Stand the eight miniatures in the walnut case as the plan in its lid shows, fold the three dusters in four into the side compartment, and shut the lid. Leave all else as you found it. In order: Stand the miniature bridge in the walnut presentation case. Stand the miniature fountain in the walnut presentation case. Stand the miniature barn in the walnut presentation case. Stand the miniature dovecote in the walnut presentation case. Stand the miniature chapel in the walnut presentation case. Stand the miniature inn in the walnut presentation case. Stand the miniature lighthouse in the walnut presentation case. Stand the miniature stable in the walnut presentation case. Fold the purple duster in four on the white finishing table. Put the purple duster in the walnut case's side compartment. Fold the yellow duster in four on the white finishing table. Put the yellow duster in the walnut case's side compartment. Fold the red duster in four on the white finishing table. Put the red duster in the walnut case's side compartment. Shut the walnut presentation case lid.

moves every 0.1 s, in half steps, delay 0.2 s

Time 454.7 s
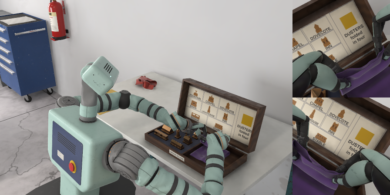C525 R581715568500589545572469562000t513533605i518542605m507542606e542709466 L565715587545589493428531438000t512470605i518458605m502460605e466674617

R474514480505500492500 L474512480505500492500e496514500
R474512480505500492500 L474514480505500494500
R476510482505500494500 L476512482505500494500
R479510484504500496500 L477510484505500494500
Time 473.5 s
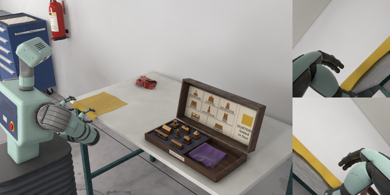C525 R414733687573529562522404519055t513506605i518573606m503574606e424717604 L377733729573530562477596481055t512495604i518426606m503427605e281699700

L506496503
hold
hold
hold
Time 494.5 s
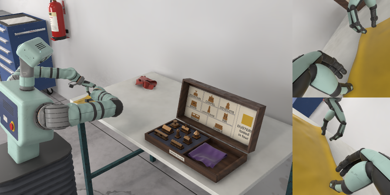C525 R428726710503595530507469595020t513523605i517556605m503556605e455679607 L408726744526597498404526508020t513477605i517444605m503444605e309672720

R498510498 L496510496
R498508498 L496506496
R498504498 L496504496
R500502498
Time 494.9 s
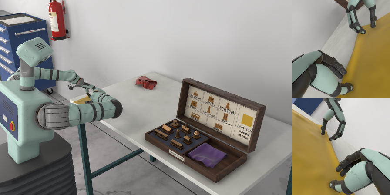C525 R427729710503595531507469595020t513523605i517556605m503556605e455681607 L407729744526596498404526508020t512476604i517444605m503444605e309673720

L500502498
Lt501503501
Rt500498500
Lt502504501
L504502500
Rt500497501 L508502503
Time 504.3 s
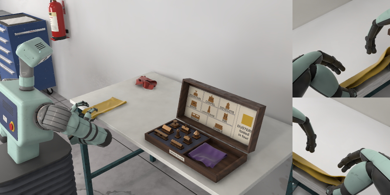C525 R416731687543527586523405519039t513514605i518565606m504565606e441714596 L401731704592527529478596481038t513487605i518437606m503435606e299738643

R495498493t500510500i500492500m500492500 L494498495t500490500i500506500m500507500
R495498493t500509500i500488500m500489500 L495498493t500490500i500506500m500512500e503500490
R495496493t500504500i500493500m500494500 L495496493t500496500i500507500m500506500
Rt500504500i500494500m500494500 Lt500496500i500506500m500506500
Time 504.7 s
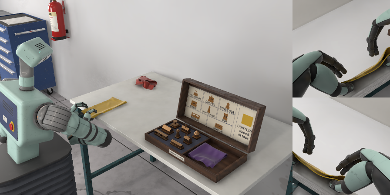C525 R415731686543527586523405519017t513526605i518555606m504556606e440715595 L400731703592527529478596481017t513475605i518445606m503445606e299738642

Rt500503499i500496499m500498499 Lt500494498i500506498m500502498
Rt500509497i500493497m500497498 Lt499498499i500504499m500503499
R498498498t500504500i500494500m500495500 L498498498t499495500i500505500m500506500
L498498496t500498501i500503501m500504501
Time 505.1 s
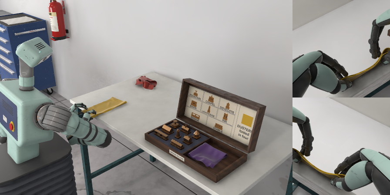C525 R415731686543527586523405519006t513531604i518547605m504551605e440715595 L400731703592527529478596481005t513469604i518452605m503450605e299738641

Rt500501501i500497501 Lt500497500i500504500m500505500
Rt500504500i500493498m500495500 Lt500495500i500506500m500506500
Rt500505500m500494500 Lt500495500i500506499
Rt500506500m500494499 Lt500494500m500507499
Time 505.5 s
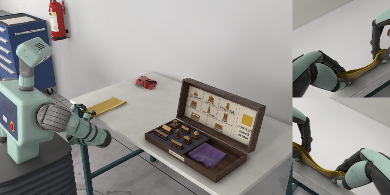C525 R415731686543527586523405519001t513532605i518544606m504546606e440715595 L400731703592527529478596481000t513468605i518455606m503455606e299738641

Rt500502499m500493499 Lt500497499i500506498
Rt501510497i499494498m500495498 Lt501487496i499507498m501507497
Rt502518493i498489496m501493496 Lt502478492i498512495m501509495
Rt503526489i498485493m501492494 Lt503472489i498515493m502511494
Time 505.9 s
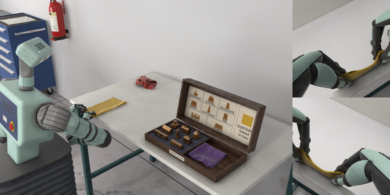C525 R415731686543527586523404519000t512531606i519543606m503542607e440715595 L400731703592527529478596481000t512469606i518457606m503457607e299738641

Rt503526489m501492495
Ri498485493 Li500515493
hold
hold
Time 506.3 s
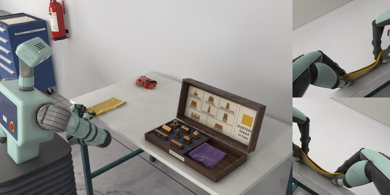C525 R415731686543527586523405519000t512532605i517542605m504543606e440715595 L400731703592527529478596481000t513468606i517457606m508456607e299738641

hold
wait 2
R500492498498500502500 L500492498500500502500
R502486498496500504500 L502484500498500504500
R504478500493500505500 L504478502493500507500
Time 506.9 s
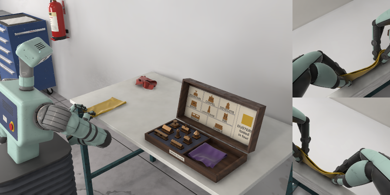C525 R415731686543528586524405519000t513532606i519542605m505543606e441715595 L400731703592528529477595481000t514468606i517457606m508456607e298738641

R504470502491498507500 L506472503491500509500
R508466505489498511500e522478506 L508466505491500511500
R511464507489500515500e522476506 L511462507489500515500
R517460512486500517500e522474504 L517460510484500517500
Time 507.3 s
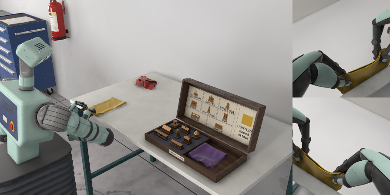C525 R416726687540536584529408526000t513532605i519542605m505543606e445711595 L401726704589536527471592475000t514468606i517458606m508456607e293736649

R521458514482500520500e524472504 L521456512482500518500
R523452514480500522500e524470506 L523450514480500522500
R525446514480500524500e524466506 L525446516480500526500
R527440516478500526500e523462508 L526442518479500528500
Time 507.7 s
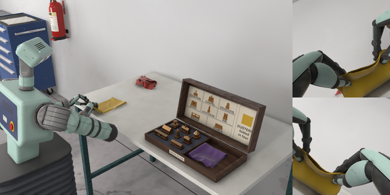C525 R420718690533553578543418537000t513533605i519542605m505543606e450705596 L406717707583552521458583463000t514468606i517458606m508456607e288726676

R531436517478500526500e521460510 L529438517477500528500
R531432515478500526500e521458512 L531432515477500528500
R533428513478502526500e519452514 L533428515477500528500
R535426513478500526500e517450516 L533426515478500526500
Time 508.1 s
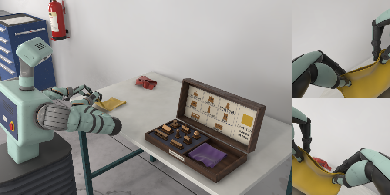C525 R426705694521571567558435550000t512533605i519542606m505543606e455697598 L412705711571570510443565451000t513468606i517458605m508456607e295706704

R535424515480500524500e515446517 L533426515478500526500
R533426511480500524500e513444517 L531424511480500526500
R534426507480500524500e511442515 L532422507480500524500
R532426497480500522500e509444511 L532424497480500522500
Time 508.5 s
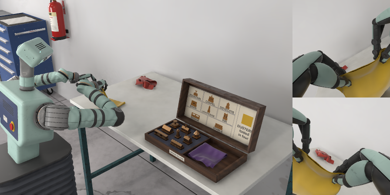C525 R433690697506584555568457559000t512533605i519542606m505543606e458685602 L419690715555583498432544441000t513469606i517458605m508456607e308684718

R531426487482500520500e512446505 L531424487482502520500
R530426479486500517500 L530426477484502517500
R529430470489500515500 L529428468487500515500
R529432466489500513500 L529430464489500513500
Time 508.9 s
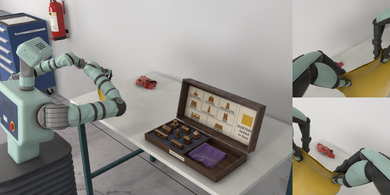C525 R440675695492590543573476563000t512533605i519542606m505543606e461673603 L425675713542590486426524437000t513469606i517458605m508456607e323670722

R527434464489500511500 L529434462491500513500
R530438458489500511500 L530438458491500511500
R533446451491500509500 L533444451493500507500
R533456443495500506500 L533454443496500504500
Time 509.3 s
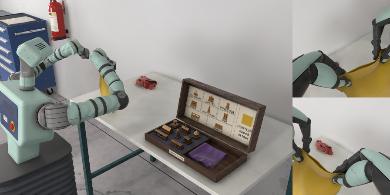C525 R446661688484592536575488565000t512533605i519542606m505543606e464663599 L431661705532592479425512435000t513469606i517458605m508456607e337658722

R534462437498500504500 L534462437498500504500
R536466435 L534468435498500502500
R536470435498500502500 L534470435498500500500
R534472437 L534470437
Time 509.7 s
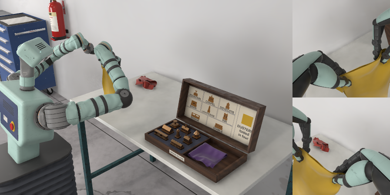C525 R454653675481592534575492565000t512533605i519542606m505543606e470658589 L439653692530593476424508435000t513469606i517458605m508457607e349649718

R534470437e516494453 L534470435498500500500e559476469
R534472435498500502500e514496453 L534472435e557478465
R534474435e513494449 L534474435500500502500e553474465
R534478435e511494447 L532478433e552474462
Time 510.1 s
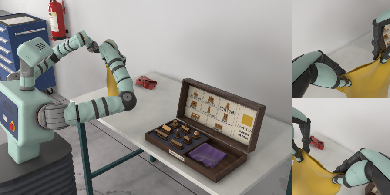C525 R462648661480592533575493565000t512533605i519542606m505543606e474656577 L447648678529592475425506435000t513469606i517458605m507457607e361643711

R534484433498500500500e511500445 L532482433e548482458
R534488433e507502444 L534488433
R532492435e505508444 L532492435
R530494436e503510446 L530494436
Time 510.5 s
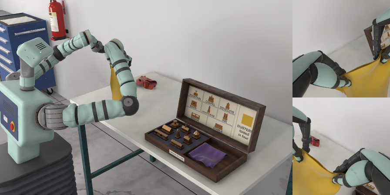C525 R470644646479592532575494565000t512533605i519542606m505543606e476656564 L455644663528593476424505435000t513469606i517458605m507457607e372637702

R527496440e500508450 L527496440
R525494446e500510458 L525494446
R522494452 L522494452
R520496458 L518496457
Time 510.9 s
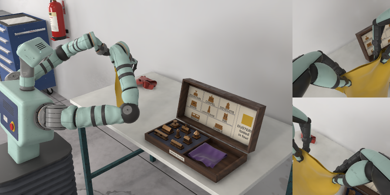C525 R477644633479592533575494565000t512533605i519542606m505543606e477658552 L462644650528593476424506435000t514469606i517458605m507457607e381634692

R518494461 L516494461
R515494467 L513496465
R513496471 L513496469
R510496475 L510496477
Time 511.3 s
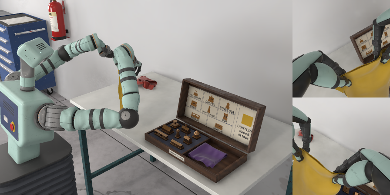C525 R481643624479592532575494565000t512533605i519542606m505543606e476658544 L467643641528593476424506435000t514469606i517458605m507457607e385632684

R508496481 L506496482
R505496486 L503496484
R501496490 L503496490
R499496494
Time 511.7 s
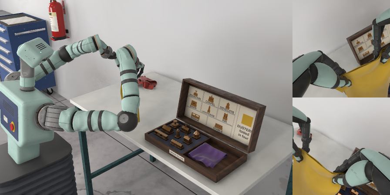C525 R484643620479592532575494565000t512533605i519542606m505543606e475659540 L469643637528593476424506435000t513469606i517458605m507457607e388631680

Re501506508 L496498498
hold
hold
hold
